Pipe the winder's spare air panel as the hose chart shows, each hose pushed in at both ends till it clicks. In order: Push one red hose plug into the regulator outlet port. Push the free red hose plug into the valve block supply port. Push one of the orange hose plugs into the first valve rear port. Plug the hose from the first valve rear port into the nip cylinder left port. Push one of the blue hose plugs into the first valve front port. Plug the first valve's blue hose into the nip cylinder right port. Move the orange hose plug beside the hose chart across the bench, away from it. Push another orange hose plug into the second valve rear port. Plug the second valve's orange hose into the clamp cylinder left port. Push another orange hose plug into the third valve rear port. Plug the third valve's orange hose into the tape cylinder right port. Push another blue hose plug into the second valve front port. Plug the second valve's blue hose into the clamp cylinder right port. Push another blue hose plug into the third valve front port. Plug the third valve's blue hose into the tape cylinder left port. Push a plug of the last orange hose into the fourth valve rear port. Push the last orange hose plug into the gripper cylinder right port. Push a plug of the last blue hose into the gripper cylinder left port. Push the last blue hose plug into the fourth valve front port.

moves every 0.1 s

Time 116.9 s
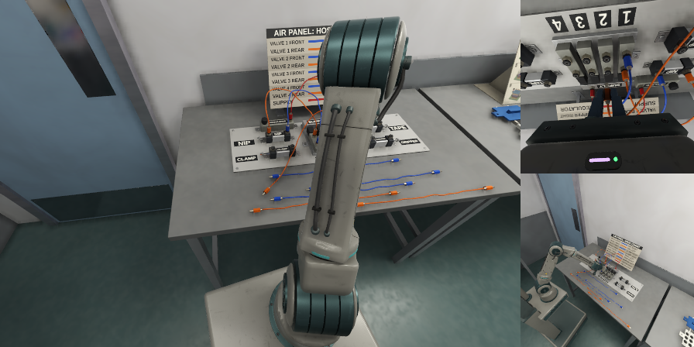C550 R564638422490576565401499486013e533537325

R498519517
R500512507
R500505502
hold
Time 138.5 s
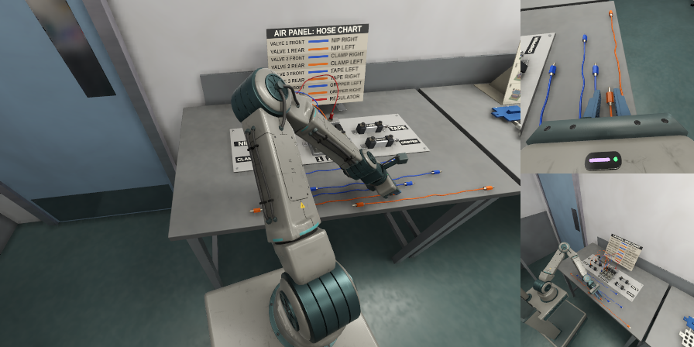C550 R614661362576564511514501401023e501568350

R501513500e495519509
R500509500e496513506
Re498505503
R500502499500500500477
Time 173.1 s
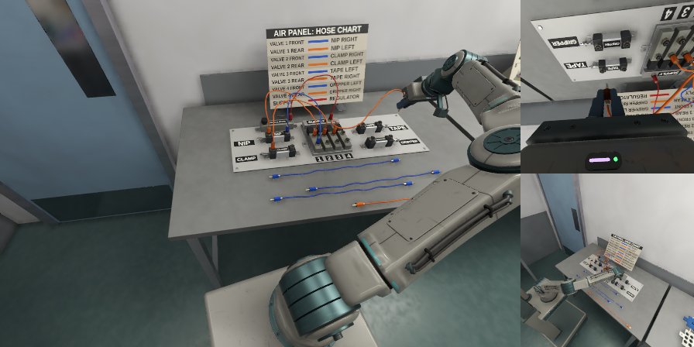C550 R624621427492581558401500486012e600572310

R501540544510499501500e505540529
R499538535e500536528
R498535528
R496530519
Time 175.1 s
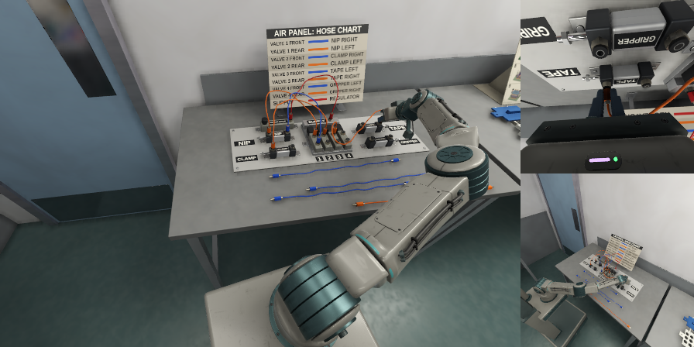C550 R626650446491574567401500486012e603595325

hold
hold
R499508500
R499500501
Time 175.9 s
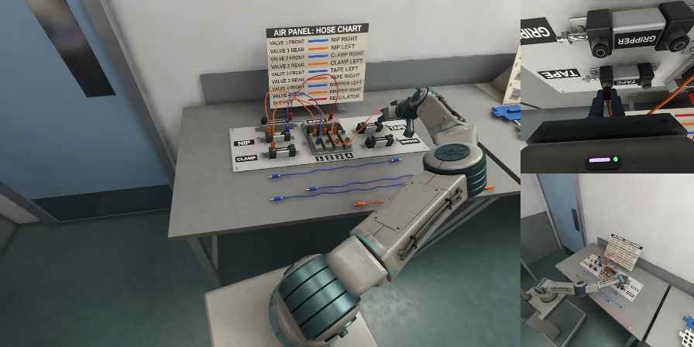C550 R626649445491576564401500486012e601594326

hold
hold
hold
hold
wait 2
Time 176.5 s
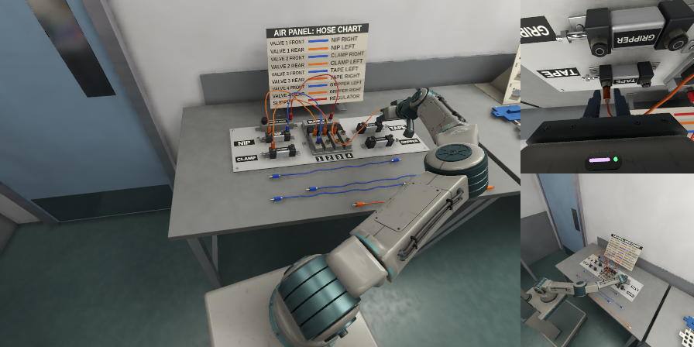C550 R626649445491575565401500486024e601593325

R501490490500500500506
R503480478
R506473462e515473461
R506475454498499500500
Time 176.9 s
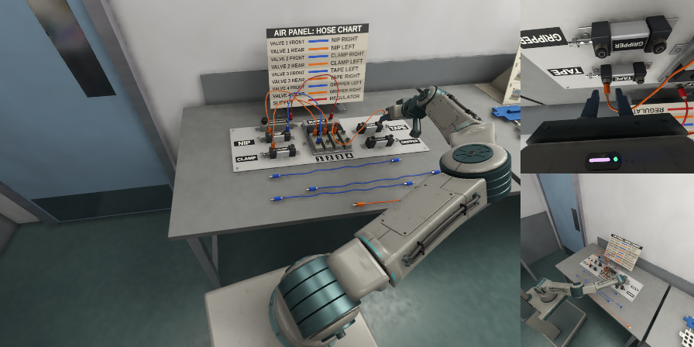C550 R627643437491575565401501486030e605586316

R507480450491491499500
R507485452483483497500
R506492458478478495500
R504494463477477493500
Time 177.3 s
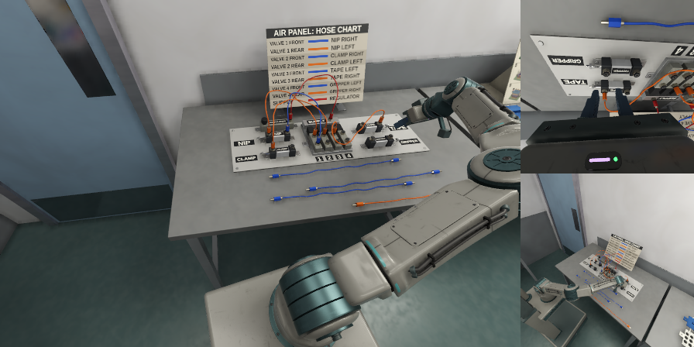C550 R630636418484587548405501467030e605580309

R503495467478477491500
R503495469479476489500
R502497471479476487500
R502497471480477485500
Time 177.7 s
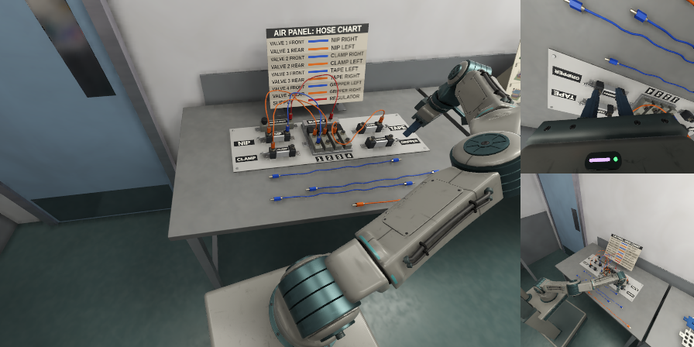C550 R631635405488598516421500438030e600578316

R501497472482477483500e490484503
R501497472484476482500
R501498473485476481500
R501499473486477480500
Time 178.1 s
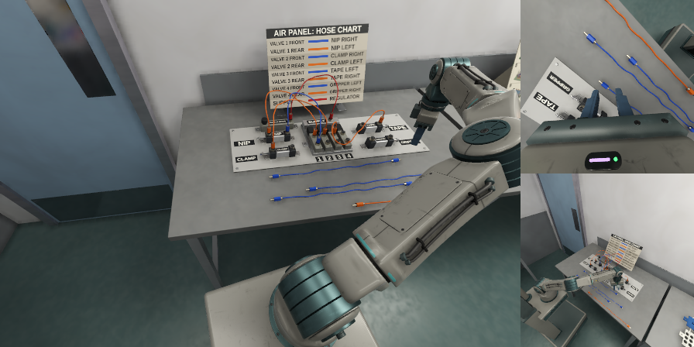C550 R631635394512599493446501416030e596569315

R500500473489477480500
R501501471491477479500
R501504470493477478500e487469475
R500508471494477478500e486471476
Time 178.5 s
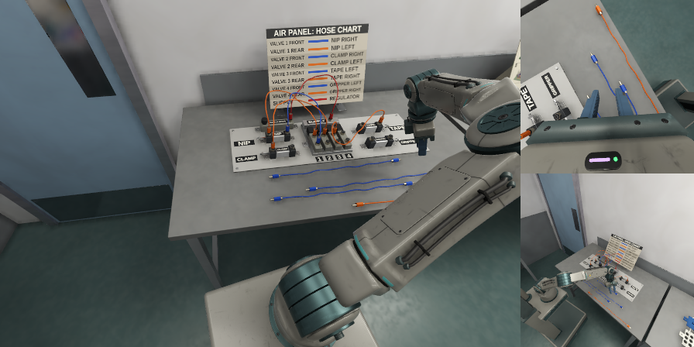C550 R632635383544589490476501403030e591556307

R500516473496477477500e486475480
R500522474498478478500e487481486
R498529480500480481500e494493494
R498532486501483484500e503503501
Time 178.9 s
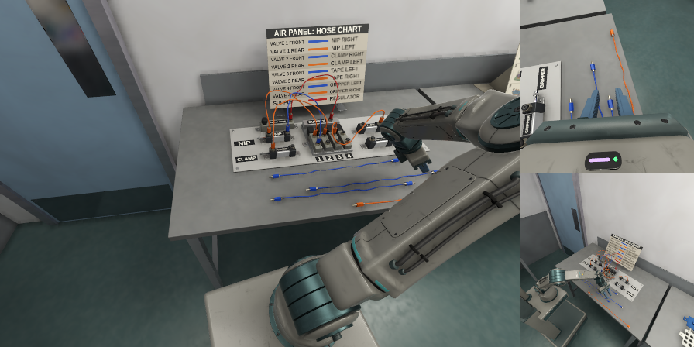C550 R632644372571571504506500400030e587549300

R498530494501490491500e509511507
R499525498500496496500e510513508
R500515500
hold
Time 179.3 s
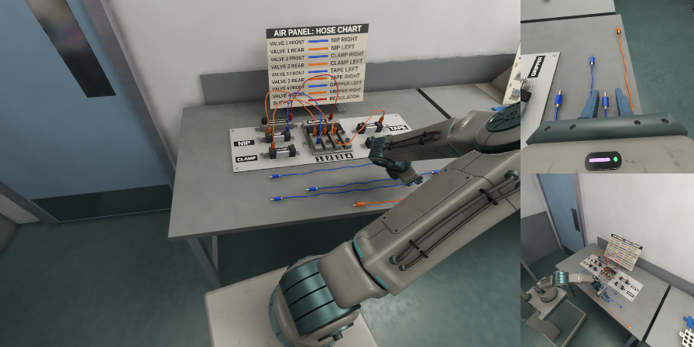C550 R631654370576564511515500401030e590553303

hold
hold
R499509503500501500494
R497518506
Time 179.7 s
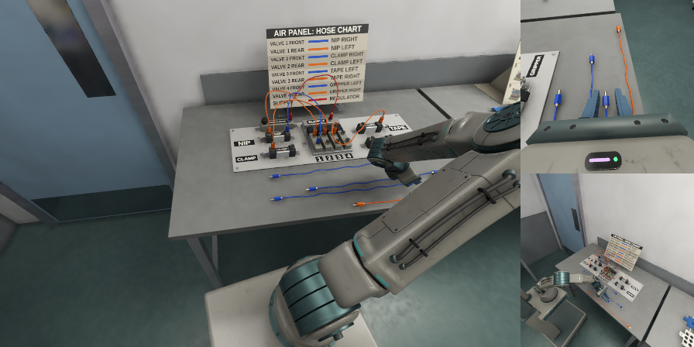C550 R631656371576564511514500401024e590554304

R497522506500501500500
R498519502
R500514499
R500510500e507509502
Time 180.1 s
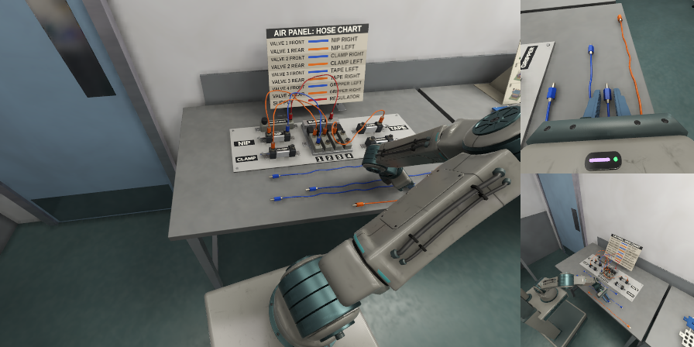C550 R631663372576564510513500401024e593559309

R500506501
R500503500500500500476
hold
hold
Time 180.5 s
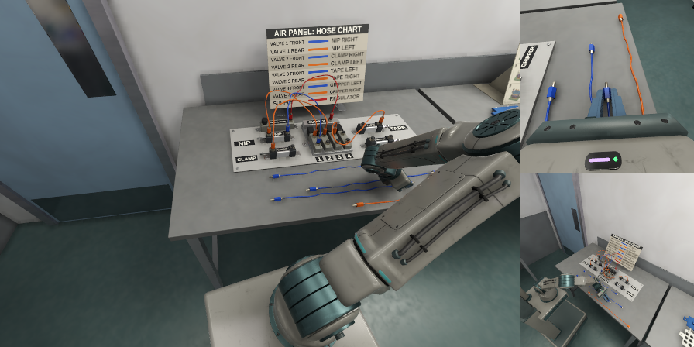C550 R631664372577563511514500401013e594561309

hold
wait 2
R499489499499502503500
R498474500499504505500
R494459503500510509500e484475487
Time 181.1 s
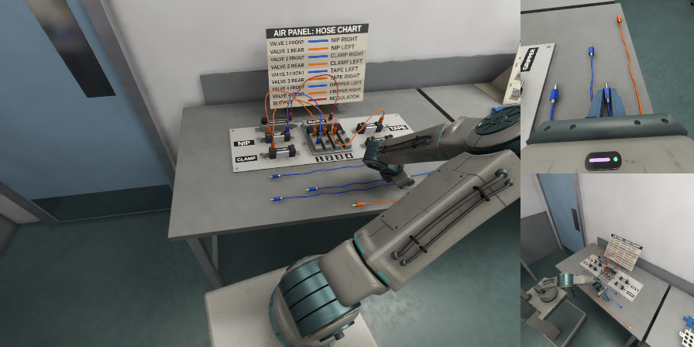C550 R630660372575566508511500401013e591557307

R488455505500516515500e486479488
R482458509500520520500e490486492
R476464511502522523500e495494497
R471472512504523523500e501501501
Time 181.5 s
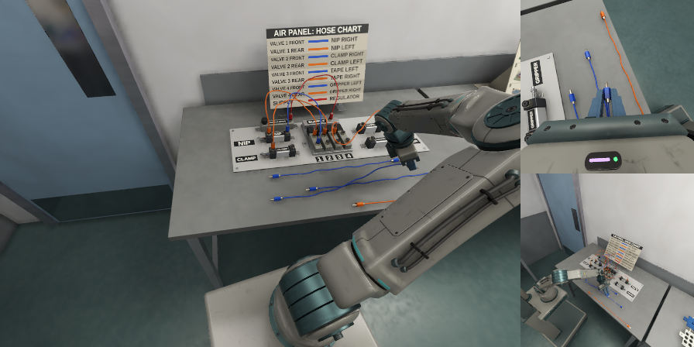C550 R623643375556583493486501401013e587551304

R469478513505523523500
R469485513507523522500
R469490513509523522500
R469493513511523521500
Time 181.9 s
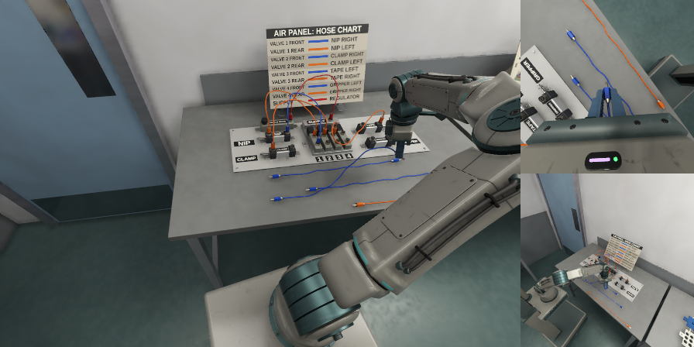C550 R612636380528595488459500409013e589553304

R468495513513523520500
R468498513514523519500e510503485
R468500512516523518500e510502480
R468501512517523516500
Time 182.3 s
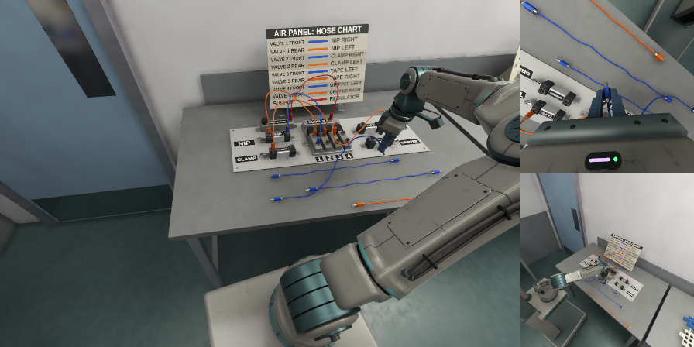C550 R599634385499600501432500427013e592554299

R467500513518523515500
R465500515520523513500
R465500516521523512500
R462500518522522510500
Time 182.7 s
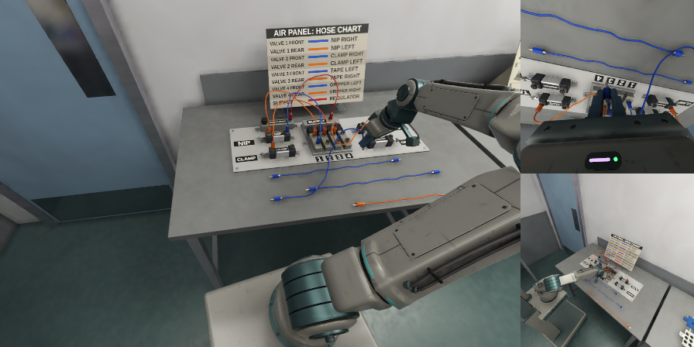C550 R584634392484593534410500456013e591549290

R460500522522522508500
R460501529520520506500
R462501535517516504500
R474505537511509502500
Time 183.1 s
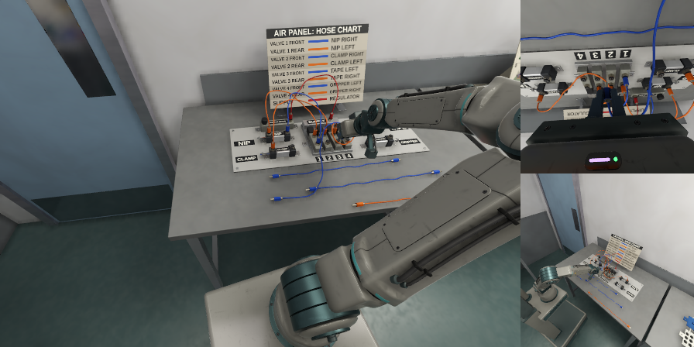C550 R569634403489578561402500483013e579540294

R487509534
R496515526
R498517517
R498512508
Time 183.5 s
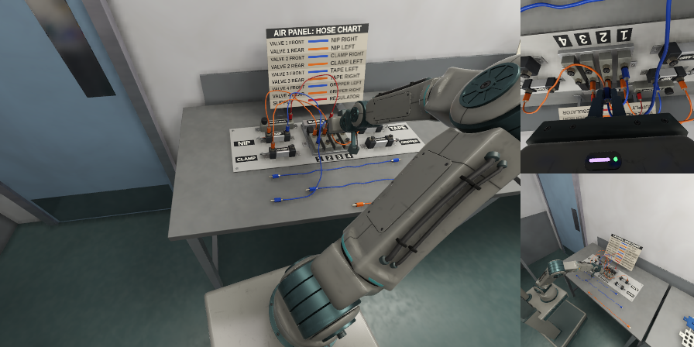C550 R565639414490576564401499486013e575542306

hold
hold
hold
hold
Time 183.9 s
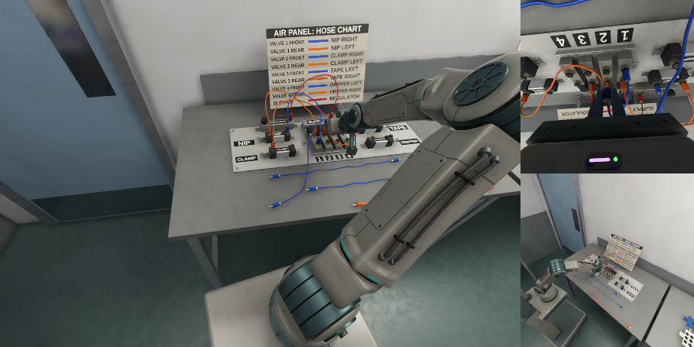C550 R565641415490576565401500486013e575543308

R500507499
R499513499
R499515499
R500513500
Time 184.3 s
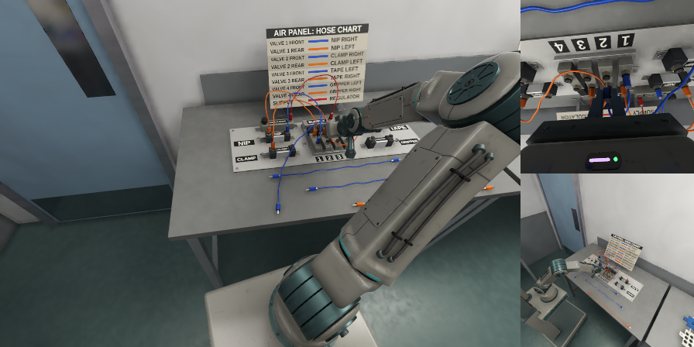C550 R564645415490576564401500485013e574544310

R500511499
R500510500
R500511499
R500514500
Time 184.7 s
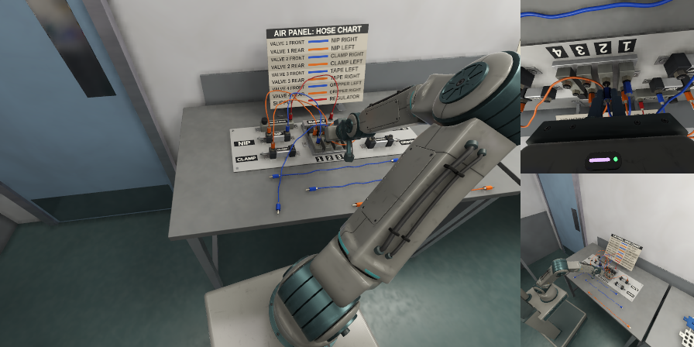C550 R565648415490575565401500486013e574545313

R500516500
R500519500
R500517500
hold
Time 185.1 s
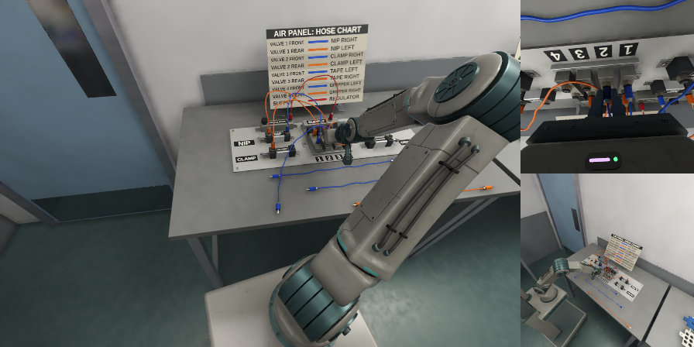C550 R565650416491574567401500486013e574545315

hold
R500507499
R500500499
R500498499
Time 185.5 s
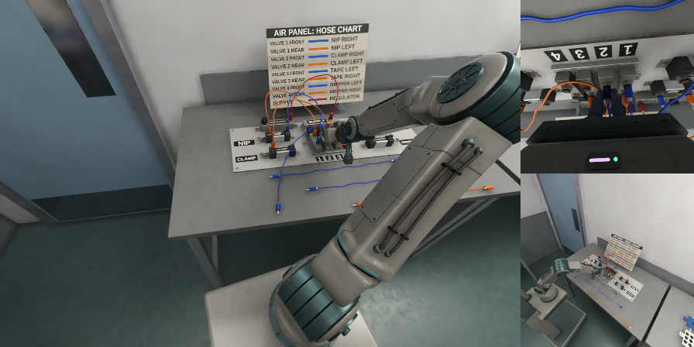C550 R565650415490575565401500486013e574545313

hold
hold
R499498499500500500511
hold
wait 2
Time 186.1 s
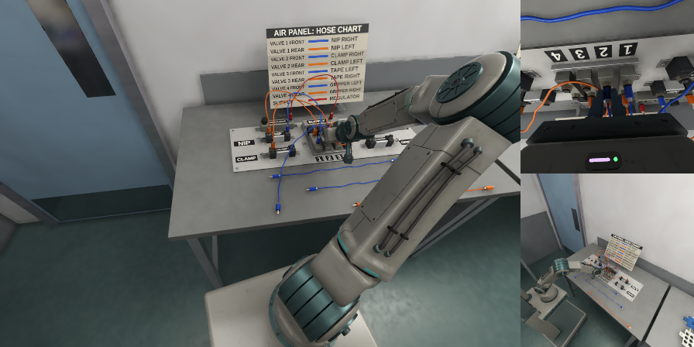C550 R565650415491576565401500486013e574545313

hold
hold
hold
hold
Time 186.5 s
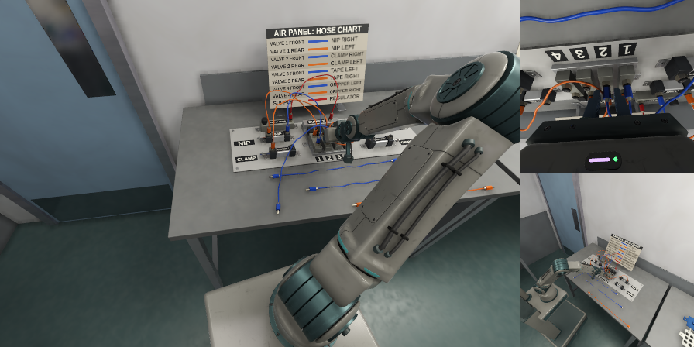C550 R564649415490576565401500486024e574545313

R501490491500500500506
R503479480
R505470467
R503470459498500500500
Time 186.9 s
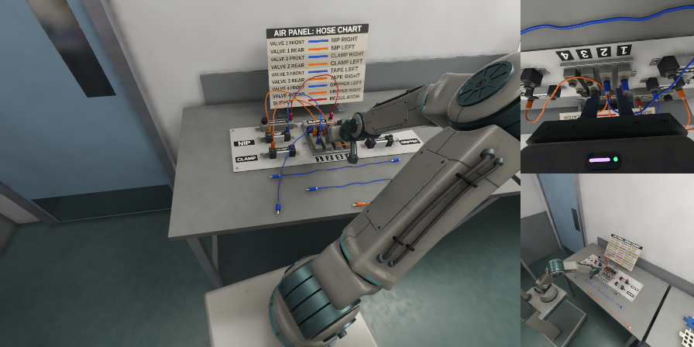C550 R565642408491576565401500486030e574541303

R493476450490502499500
R480484445481503498500
R468491449473504497500e463477484
R464496456469504497500
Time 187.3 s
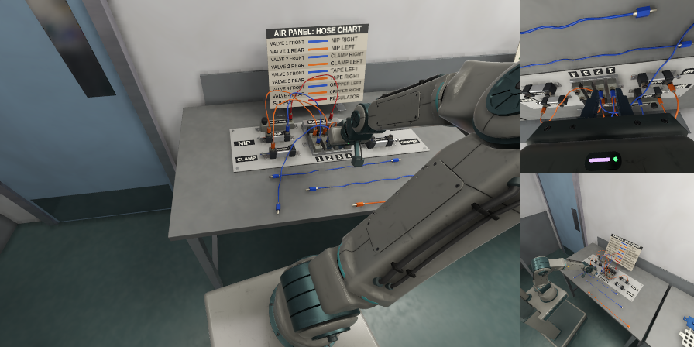C550 R559635387495588547401500489030e565531289

R464498463468505497500
R464499466467505498500
R465499468467505499500
R466500470467505499500
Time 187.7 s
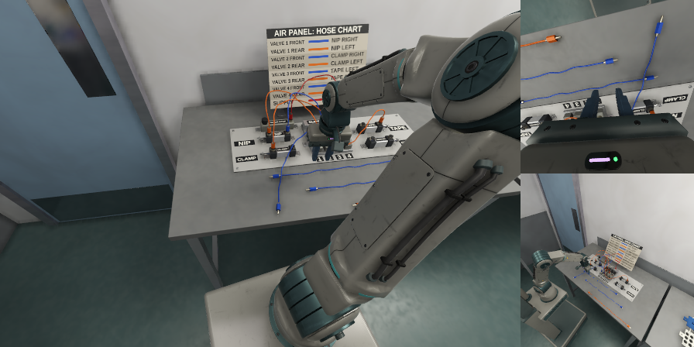C550 R545634372500600504400500496030e557529296

R465502470467505499500e509518542
R464504470467505500500
R463507469467505501500
R462511469467505501500
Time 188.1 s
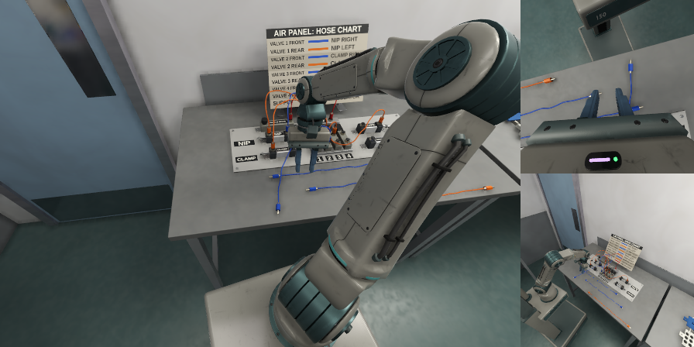C550 R530636360498592460400500503030e559537313

R462518469469504501500
R466524470472504501500e505538548
R474529476478503502500
R482531484485502502500
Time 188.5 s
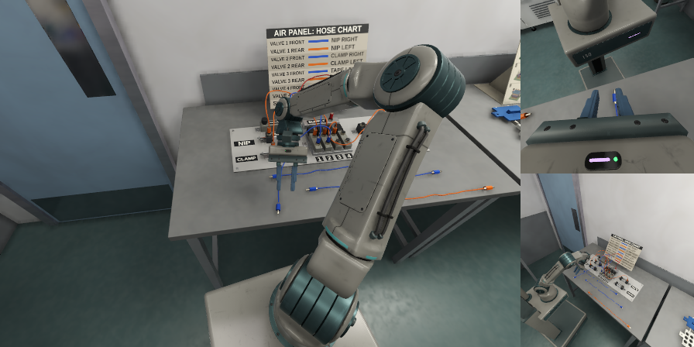C550 R517644348494570428400500508030e561552332

R490529492492501501500
R495524496
R499514499
R500505499
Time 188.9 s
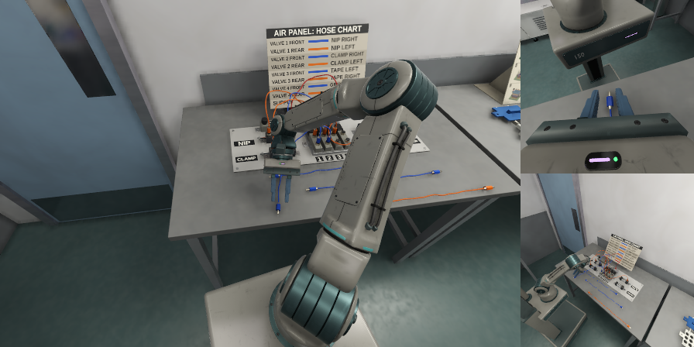C550 R514654346493564424400500509030e561559340

hold
hold
R498508501500501500493
R496517502
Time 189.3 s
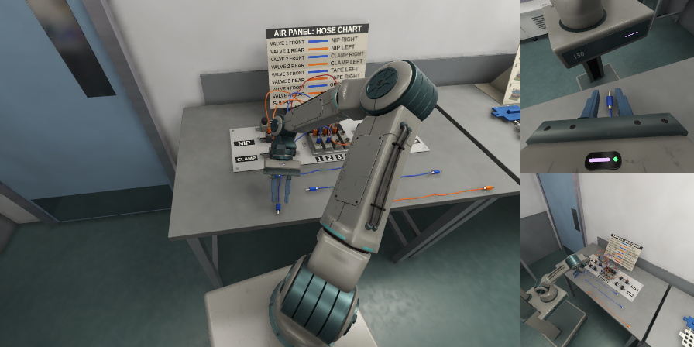C550 R514655346493564424400500510023e561560340

R497521501500500500500
R499518500e502514509
R500514499
R500510500
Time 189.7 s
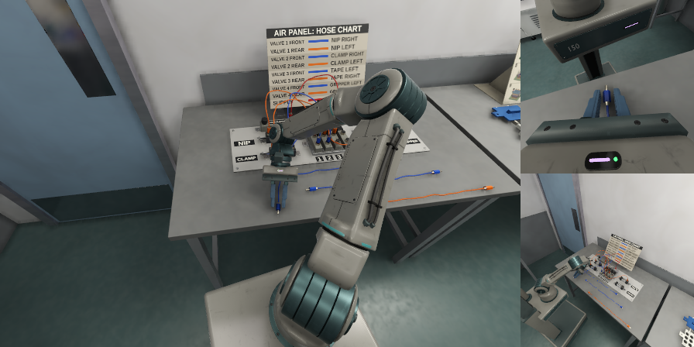C550 R513662346493564424400500510023e561565344

R500506501
R500503500500500500477
hold
hold
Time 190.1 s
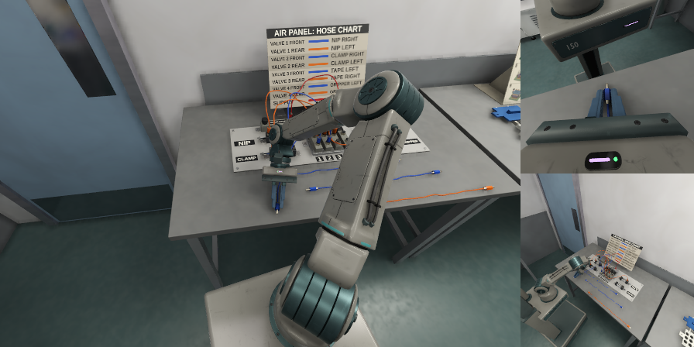C550 R513663346492564423400500510013e561566345

hold
hold
hold
R504489503502500499500
R507473508505499499500
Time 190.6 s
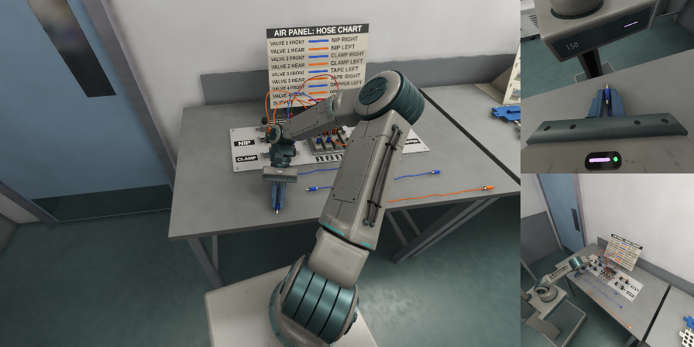C550 R513662347492564424400500510013e562565344

R508455513512498499500e497457467
R509447517519497498500e494447454
R511443522527496498500e488441441
R512443526531495499500e482443433
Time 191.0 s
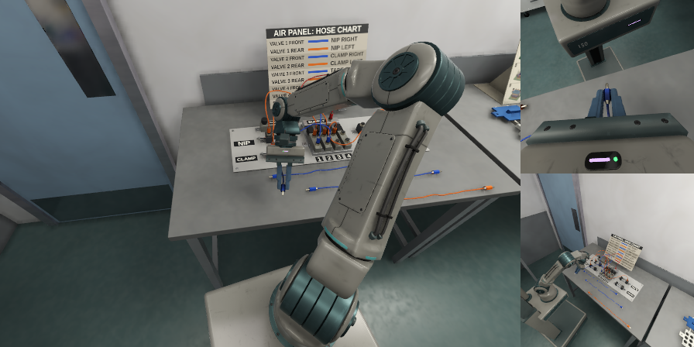C550 R517643353496582442400500506013e559545326

R512447530533495499500e478450431
R512453533534495499500e474460434
R512460537534495500500
R512464539534494501500
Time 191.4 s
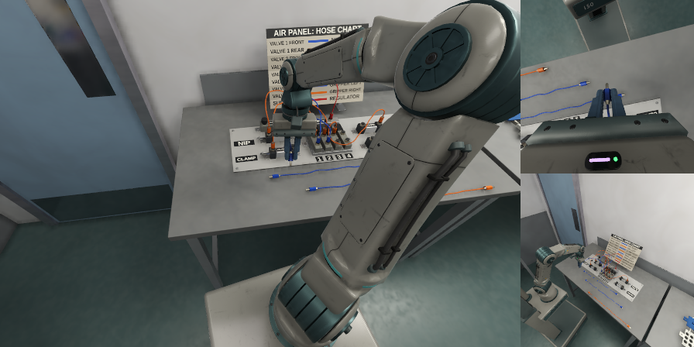C550 R522623367500599486400500499013e549528300

R513471544535494501500
R514479549535495501500
R513498555534495502500
R512516556533495503500
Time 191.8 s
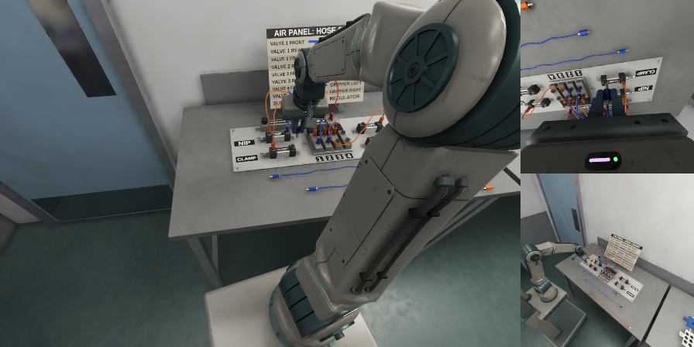C550 R527615386498594533400501491013e540523288

R507528545526496504500
R503531531519497503500
R500532524514498502500
R500535521509498501500
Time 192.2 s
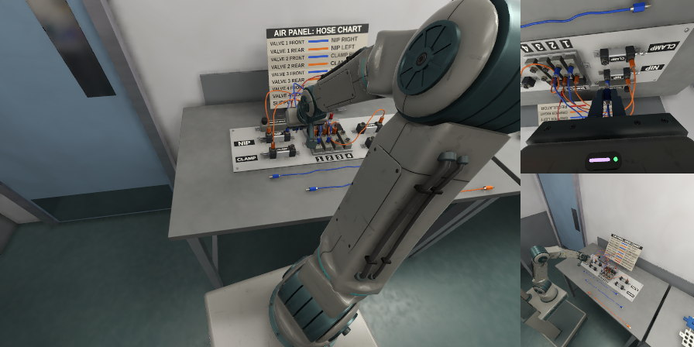C550 R530626401492580560401500487013e545526297

R499538519
R499536515
R499531511
R500520505
